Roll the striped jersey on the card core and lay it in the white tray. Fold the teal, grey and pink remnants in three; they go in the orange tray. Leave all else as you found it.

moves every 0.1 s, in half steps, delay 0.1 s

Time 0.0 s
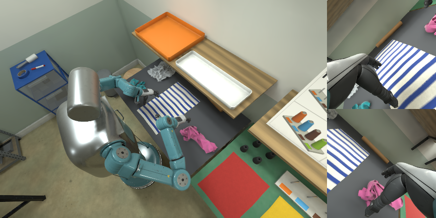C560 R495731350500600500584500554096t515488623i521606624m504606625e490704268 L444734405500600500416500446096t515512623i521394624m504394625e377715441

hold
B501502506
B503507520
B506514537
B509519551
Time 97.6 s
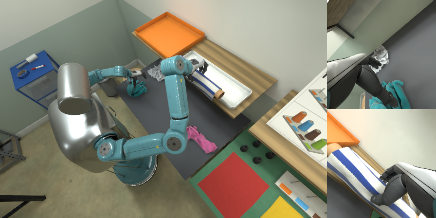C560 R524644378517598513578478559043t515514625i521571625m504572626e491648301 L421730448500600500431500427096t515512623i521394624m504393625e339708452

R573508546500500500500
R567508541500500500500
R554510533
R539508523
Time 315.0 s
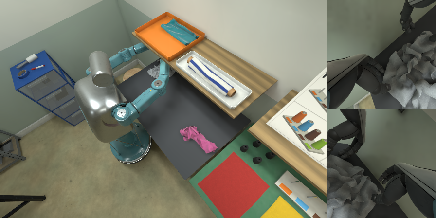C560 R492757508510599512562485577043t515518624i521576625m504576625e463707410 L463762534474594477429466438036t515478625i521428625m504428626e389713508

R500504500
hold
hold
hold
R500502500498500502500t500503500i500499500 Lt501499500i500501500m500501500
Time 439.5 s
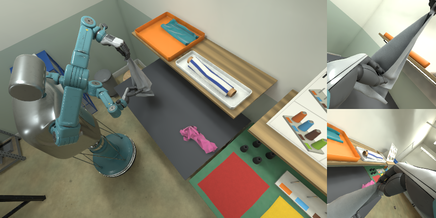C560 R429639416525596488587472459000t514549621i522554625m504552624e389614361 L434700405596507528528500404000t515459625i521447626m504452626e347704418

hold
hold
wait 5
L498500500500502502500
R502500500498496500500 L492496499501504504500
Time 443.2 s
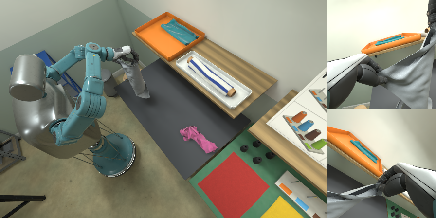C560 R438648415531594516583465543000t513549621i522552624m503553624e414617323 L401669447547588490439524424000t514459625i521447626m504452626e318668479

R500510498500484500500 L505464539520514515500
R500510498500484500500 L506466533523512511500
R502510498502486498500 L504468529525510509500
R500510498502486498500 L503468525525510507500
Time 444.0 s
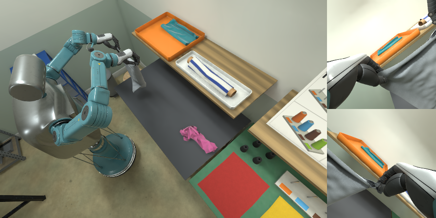C560 R437652415528593523572463559000t513549621i522552624m503553624e418623316 L402655461533593514423535446000t514458625i521447626m504452626e317656479

R502506498502492500500 L503486506512506504500
L501492504
R500500500 L500498502502500500500
hold
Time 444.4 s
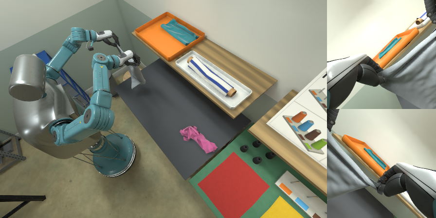C560 R438653414527593525569463562000t513549621i522552624m503553624e419624314 L403653462531593520421537451000t514458625i521447626m504452626e317654479

hold
L500500500
R500500500
hold
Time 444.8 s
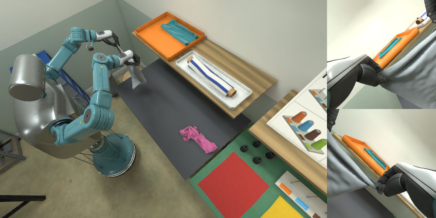C560 R438653415527593525569463562000t513549621i522552624m503553624e419624315 L402653462531593520421537451000t514458625i521447626m504452626e317654479

hold
hold
hold
hold
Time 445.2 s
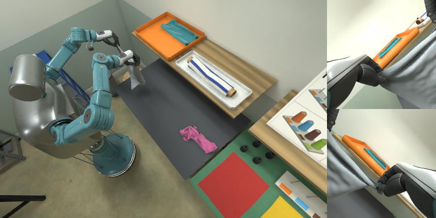C560 R438653415527593525569463562000t513549621i522552624m503553624e419624315 L402653462531593520421537451000t514458625i521447626m504452626e317654479

hold
hold
hold
hold
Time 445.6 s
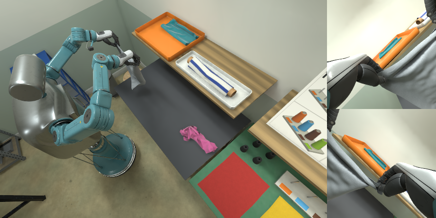C560 R438653415527593525569463562000t513549621i522552624m503553624e419624315 L402653462531593520421537451000t514458625i521447626m504452626e317654479

R500500500500500498500
hold
hold
hold
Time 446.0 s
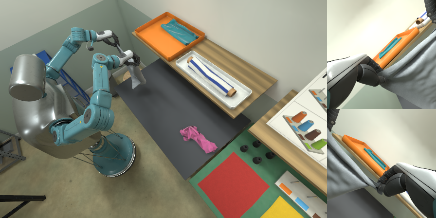C560 R438653415528593525569462562000t513549621i522552624m503553624e419624315 L402653462531593520421537451000t514458625i521447626m504452626e317654479

hold
hold
hold
hold
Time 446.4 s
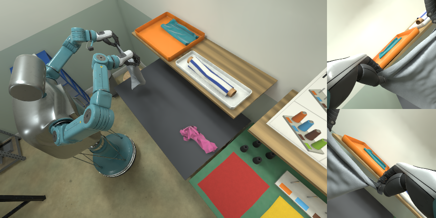C560 R438653415528593525569462562000t513549621i522552624m503553624e419624315 L402653462531593520421537451000t514458625i521447626m504452626e317654479

hold
hold
hold
hold
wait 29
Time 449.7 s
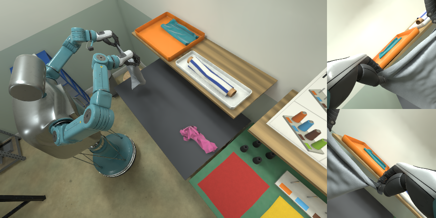C560 R438653415528593525569462562000t513549621i522552624m503553624e419624315 L402653462531593520421537451000t514458625i521447626m504452626e317654479

hold
hold
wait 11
R462520479 L468518471
R438530465e495496475 L448530453
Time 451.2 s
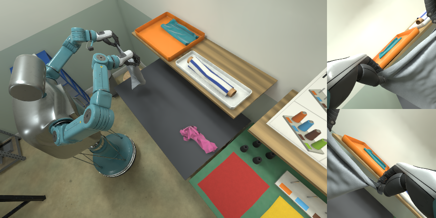C560 R437653414528593525569462562000t513549621i522552624m503553624e419624313 L402653462531593520421537451000t514458625i521447626m504452626e316655479

R494494503e495492505 L501496492
R575450556498500502500e495490552 L578450553
R612438582498500502500e496496574 L612438580
R539486527e501502522 L537486527
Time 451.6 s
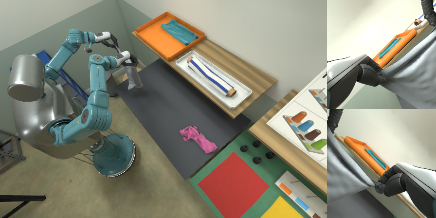C560 R441650418528593524569463562000t513549621i522551624m503553624e418622321 L407650464531593520421537451000t514458625i521447626m504452626e322651476

R438542453e504504456 L438540453
R379572411e502504426 L378570413
R427544446 L426544448
R531484522 L529484522
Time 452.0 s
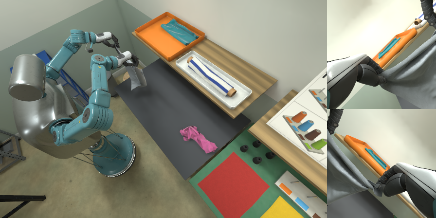C560 R429657410529592525569462562000t513549621i522551624m503553624e419623311 L395657455532592521421538452000t514458625i521447626m504452626e315657480

R605436577 L605436575e538458473
R601436574 L603436574
R513490508 L513490510
R423550443e501502448 L423548443
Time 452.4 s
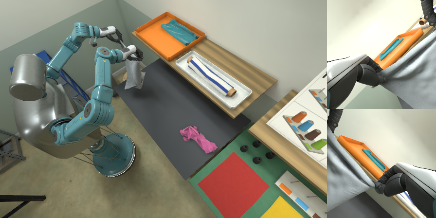C560 R445648422527593524569464562000t513549620i522551624m503553624e419623320 L411648467530593519421536451000t514458625i521447626m504452626e321651476

R382574414e500502427 L380574415
R447534461e498500469 L445534462
R548472535e499496526 L546472534
R612430582e497494568 L614432580
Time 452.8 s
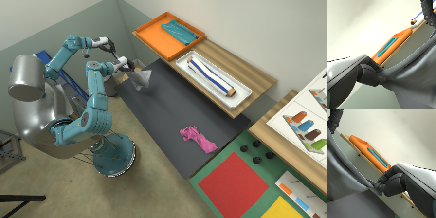C560 R431656411529592525569462562000t513549620i522551624m503553625e418623314 L397656456532592521421538451000t514458625i521447626m504452626e317655479

R592442565e498498560 L592444569
R504496497e503502496 L497496508
R446534450e504504452 L434532465
R453528457 L446528469
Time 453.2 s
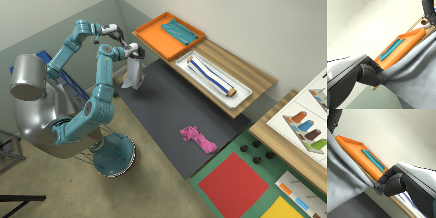C560 R441651418528593524569463562000t513550620i522551624m503553625e419623316 L407650465531593520421537451000t514458625i521447626m504452626e318653478

R486512486 L483512490
hold
hold
hold
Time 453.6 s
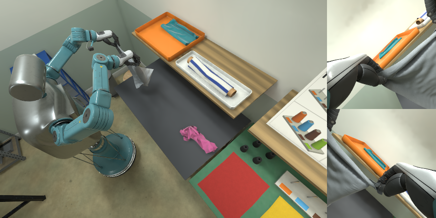C560 R438653415528593525569463562000t513550620i522551624m503553625e419623314 L403653462531593520421537451000t514458625i521447626m504452626e317654479

hold
hold
hold
hold
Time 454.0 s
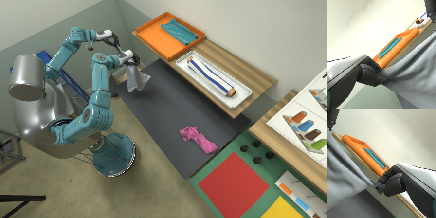C560 R438653415528593525569463562000t513550620i522551624m503553625e419623315 L402653462531593520421537451000t514458625i521447626m504452626e317654479

hold
hold
hold
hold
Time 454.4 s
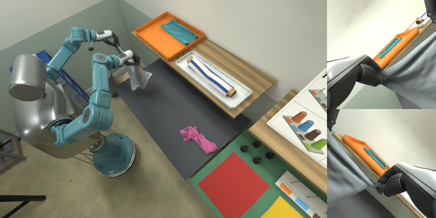C560 R438653415528593525569463562000t513550620i522551624m503553625e419623315 L402653462531593520421537451000t514458625i521447626m504452626e317654479

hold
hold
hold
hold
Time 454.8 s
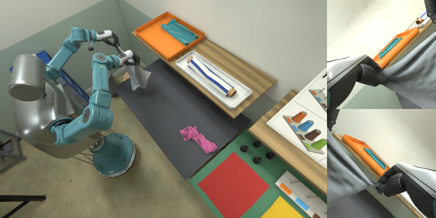C560 R438653415528593525569463562000t513550620i522551624m503553625e419623315 L402653462531593520421537451000t514458625i521447626m504452626e317654479

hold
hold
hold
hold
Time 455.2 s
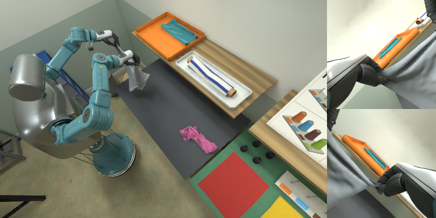C560 R438653415528593525569463562000t513550620i522551624m503553625e419623315 L402653462531593520421537451000t514458625i521447626m504452626e317654479

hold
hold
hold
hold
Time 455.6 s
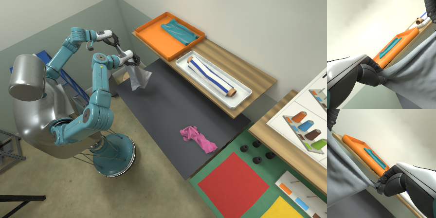C560 R438653414528593525569463562000t513550620i522551624m503553625e419623315 L402653462531593520421537451000t514458625i521447626m504452626e317654479

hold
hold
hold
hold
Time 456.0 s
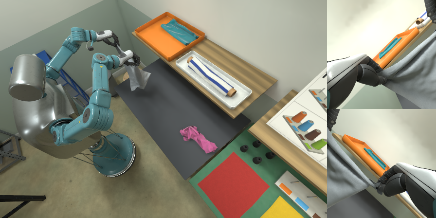C560 R438653414528593525569463562000t513550620i522551624m503553625e419623315 L402653462531593520421537451000t514458625i521447626m504452626e317654479

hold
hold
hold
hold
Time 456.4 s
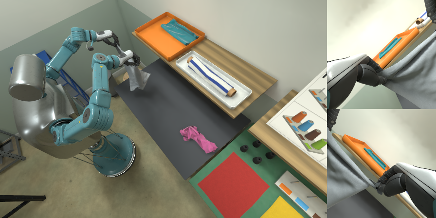C560 R438653414528593525569463562000t513550620i522551624m503553625e419623315 L402653462531593520421537451000t514458625i521447626m504452626e317654479

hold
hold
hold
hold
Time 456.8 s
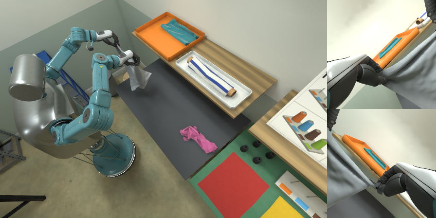C560 R438653414528593525569463562000t513550620i522551624m503553625e419623315 L402653462531593520421537451000t514458625i521447626m504452626e317654479

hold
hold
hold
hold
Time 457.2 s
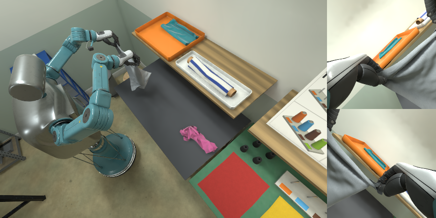C560 R438653414528593525569463562000t513550620i522551624m503553625e419623315 L402653462531593520421537451000t514458625i521447626m504452626e317654479

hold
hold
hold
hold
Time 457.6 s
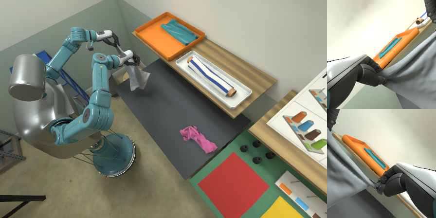C560 R438653414528593525569463562000t513550620i522551624m503553625e419623315 L402653462531593520421537451000t514458625i521447626m504452626e317654479

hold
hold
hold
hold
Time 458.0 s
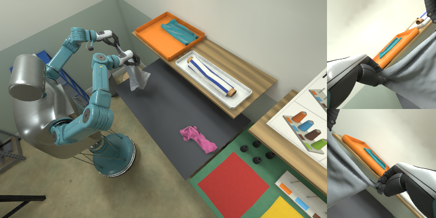C560 R438653414528593525569463562000t513550620i522551624m503553625e419623315 L402653462531593520421537451000t514458625i521447626m504452626e317654479

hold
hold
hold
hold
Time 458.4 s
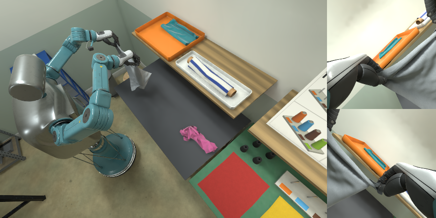C560 R438653414528593525569463562000t513550620i522551624m503553625e419623315 L402653462531593520421537451000t514458625i521447626m504452626e317654479

R459524476 L464524469
R430538462 L440540448
R488500498e496494501 L496502487
R571450554e496492544 L574448548
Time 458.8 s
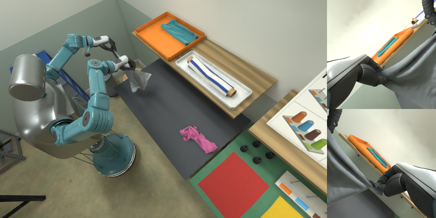C560 R431656411529593525569462562000t513549620i522551624m503553625e419623312 L397656457532593520421538451000t514458625i521447626m504452626e316656479

R620426587e496494576 L620424585
R572458552 L571458554
R474516480 L472518482
R401564428e503504434 L401564428e451538536
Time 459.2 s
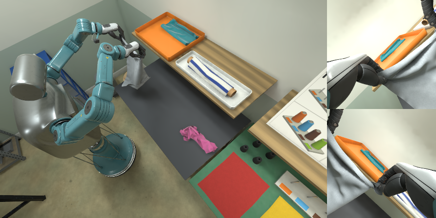C560 R443650420527593524569464562000t513550620i522551624m503553625e418622320 L409649465531593520421536451000t514458625i521447626m504452626e321652476

R380580413e501504430 L380580413e449540536
R443542458 L443544460
R539476527 L537476527
R601432574 L603430572
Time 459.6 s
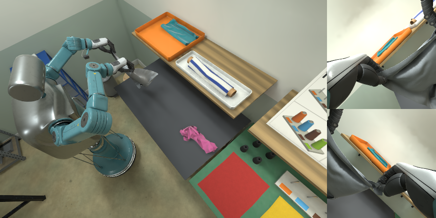C560 R432656412529593525569462562000t513550620i522551624m503553625e419623313 L398656457532593520421538451000t514458625i521447626m504452626e316656479

R616420584e494492578 L618420584
R550464535e493494533 L550464537
R456528468e501500466 L454528468e473516519
R395570423e504506428 L393572423e447540537
